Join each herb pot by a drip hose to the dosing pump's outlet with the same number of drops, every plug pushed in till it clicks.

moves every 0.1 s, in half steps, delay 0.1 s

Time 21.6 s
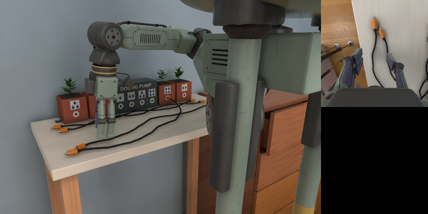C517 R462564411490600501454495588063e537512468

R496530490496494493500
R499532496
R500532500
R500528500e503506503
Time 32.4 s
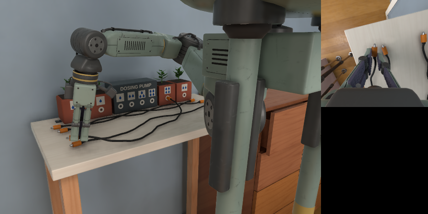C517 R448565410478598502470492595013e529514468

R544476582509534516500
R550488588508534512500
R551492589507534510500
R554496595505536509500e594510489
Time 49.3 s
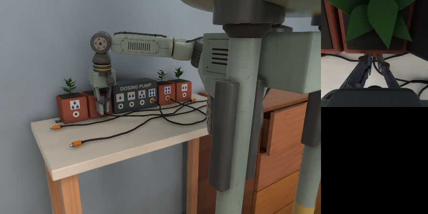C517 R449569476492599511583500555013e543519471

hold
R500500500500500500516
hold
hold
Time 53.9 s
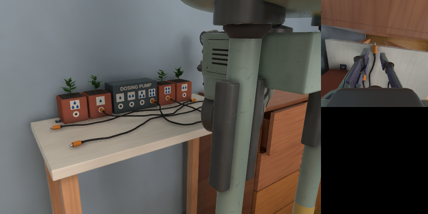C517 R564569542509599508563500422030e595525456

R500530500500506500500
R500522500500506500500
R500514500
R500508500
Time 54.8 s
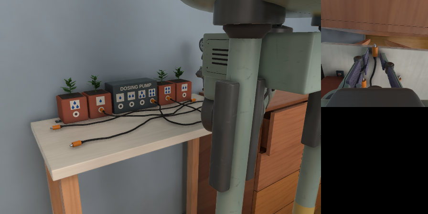C517 R564575542509599508560500420029e596528456

hold
hold
hold
hold
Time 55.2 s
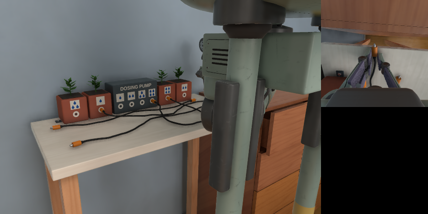C517 R564575542510599507560500420014e596528456

hold
hold
hold
R499490499503498500500
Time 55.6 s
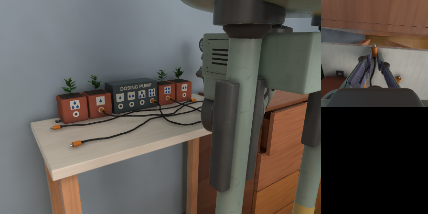C517 R564575542510599507560500420014e596528456

R497478497508492500500
R493462496514486500500
R488452493517482501500e528476468
R472446479521476499500
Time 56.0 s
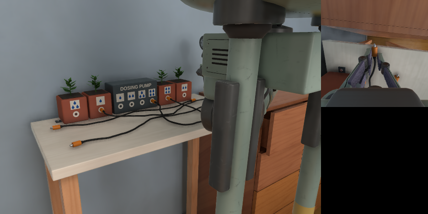C517 R563570541509598515565506424013e600525453

R457446463524470499500
R442462447521468499500
R431474438520466498500e534492463
R423488432516464496500e525494471
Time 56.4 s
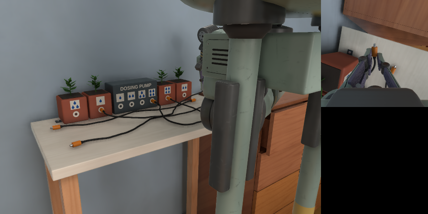C517 R554560533505595532579516441013e608522444

R417492427513462496500e518494478
R416496425507464496500e509496489
R413496422506462495500e500494497
R412498424503462494500e490492507
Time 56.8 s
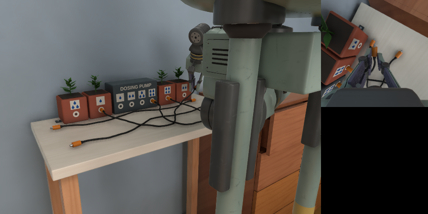C517 R539558520499591541591518462013e610521441

R408500425500460494500e482494516
R406502429497462494500e472492526
R405504433497462494500e465492533
R400506437495462494500e453490541
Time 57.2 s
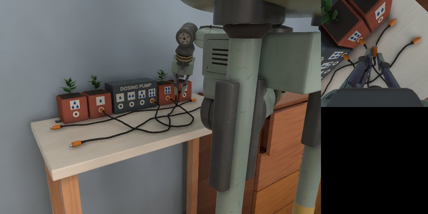C517 R521558505492591542598514488013e607519444

R400508440495462494500e446492545
R401510444492462494500e438492548
R403510446490462493500e431494549
R404510447489462491500e421494550
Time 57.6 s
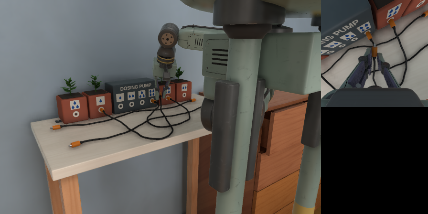C517 R501560492487593535599509515013e596517453

R405512449486464491500e414494548
R409514456483466488500
R413518466483468485500
R428526485485472487500
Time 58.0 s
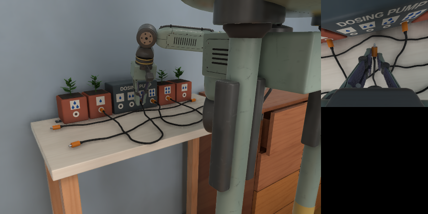C517 R479563481487597521591503541013e574516465

R447530505486476488500
R471526516490484493500
R485518514495490494500
R496508507
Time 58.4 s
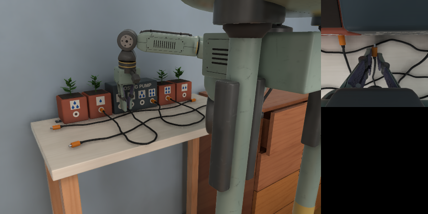C517 R469568481493599510584501555013e563520469

hold
R501500501
hold
hold
R497498506
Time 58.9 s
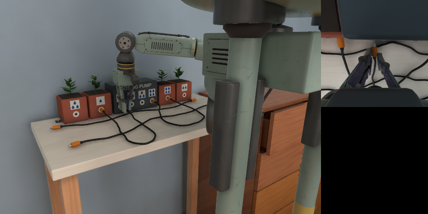C517 R469569482493599510583500555013e563520469

R494498511
R493498512
R494500511501500501500e496494498
R494500508
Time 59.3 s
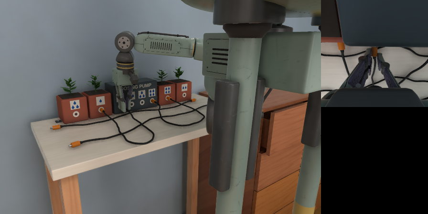C517 R468569484493599510583500555013e561519469

R494500508503500500500
R493500510503500500500
R494500511
R494500514503500503500
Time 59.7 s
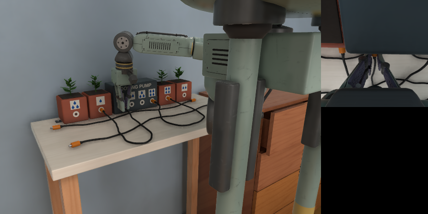C517 R467569485493599511583500555013e560519469

R491500517
R490500518
R488500519506502503500
R487500524
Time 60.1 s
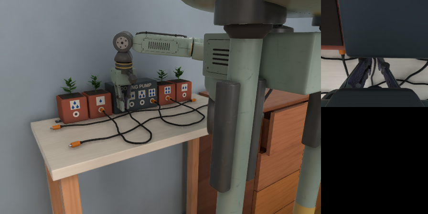C517 R467569486493599510583500556013e560520470

R485502525
R489500521505500506500
hold
hold
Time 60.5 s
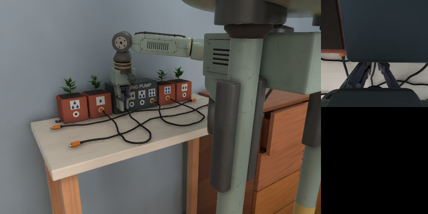C517 R466569487494599511583499556013e559520470

R495500510506502503500
R501500501503502503500
R501500499501500501500
hold
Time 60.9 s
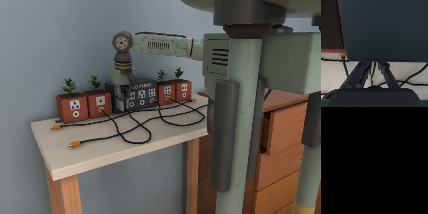C517 R466569487493599511583500556013e560520470

hold
R501500501500500500516
hold
hold
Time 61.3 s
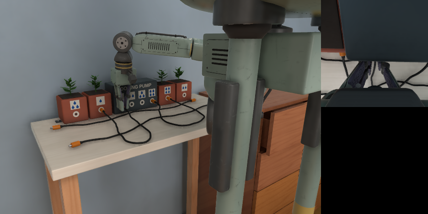C517 R466569487493599511583500556016e560520470

hold
hold
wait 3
R500494494504496502500
R502486490510490505500
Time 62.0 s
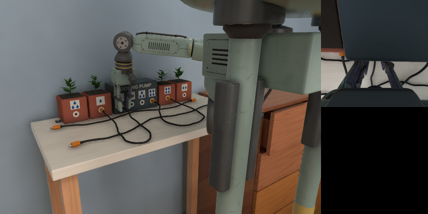C517 R466569487493599511583500556030e560520470

R502474484514484506500e526484490
R502468482517478509500e529480487
R495462472518472510500e527484488
R490462463520468509500
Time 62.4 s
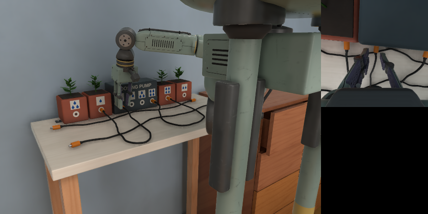C517 R467563483485597520575498566030e566517468

R479468454520466506500
R469478449518464505500
R458488446516462502500
R454492445513460502500e472494505
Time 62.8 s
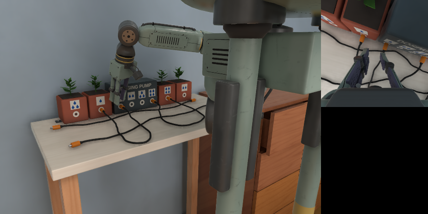C517 R462557474475593528557491582030e565515467

R451496447510460499500
R449498449510460496500
R445500453509460495500
R442502456509460495500e445496505
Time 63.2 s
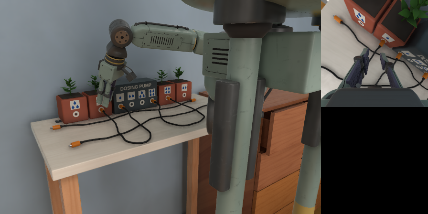C517 R453557464469591527535484592030e559515468

R439504464507462493500e440496504
R436504470506462492500e432500503
R433506478505462487500e426504503
R433510481503462486500e422504499
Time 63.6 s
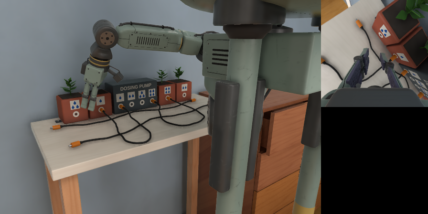C517 R441557456467591524508478597030e546514469

R437514485503462483500e422506496
R440516488501464480500e422508493
R445520491496466479500e420512490
R451524491495470477500e424512486
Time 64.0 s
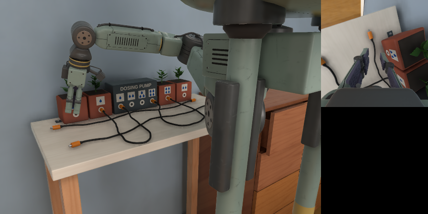C517 R427560453473595517478477595030e529515468

R461524493495474480500
R468520495495478483500
R479514498495484486500
R484508498496490490500
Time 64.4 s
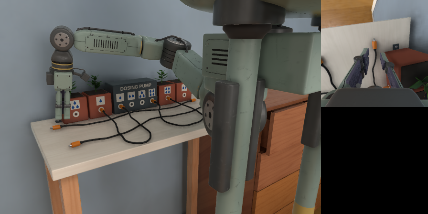C517 R418565451486599508456487589030e513519465

R493504498
R499502499500498497500
hold
R500500500500500500500
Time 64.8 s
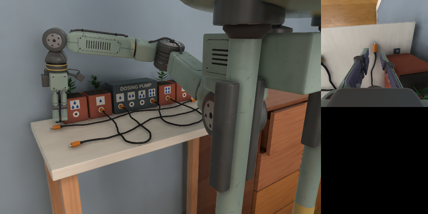C517 R417566451490599506452490587030e510519464

hold
R499510501501500501500
R499520501503500500500
R497530503506500500500
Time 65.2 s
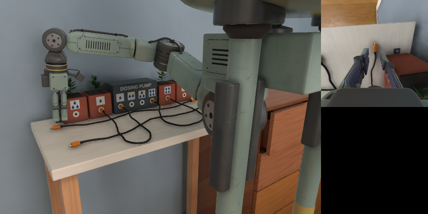C517 R416566451490599506452489587030e510519464

R496532504
R497528503503500500500
R500522503503500500500e501502501
R500514503
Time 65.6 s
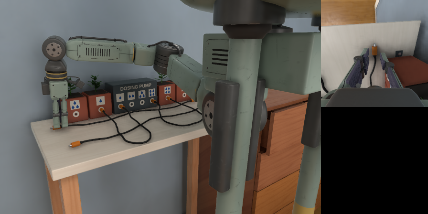C517 R416573452490599509452487587030e510522465

R500508503
hold
hold
R499500499500500500470
